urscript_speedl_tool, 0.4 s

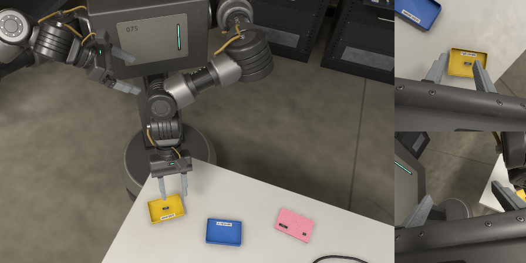R -172 614 641, 74 65 19, 22 3 -97, 110. L -64 846 403, 8 85 -51, -97 -4 -22, 49. Base. Camera 929, 0 81 59, 100 0 0

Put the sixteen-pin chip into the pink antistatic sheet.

speedl(in_tool([0.000, 0.000, 0.000, 0.00, 0.00, 0.00]), a=5) # right
rq_move(0) # right
speedl(in_tool([-0.014, 0.056, 0.028, 0.07, -0.01, 0.03]), a=5) # left
rq_move(142) # left
set_base([0.000, 0.000, 0.000])
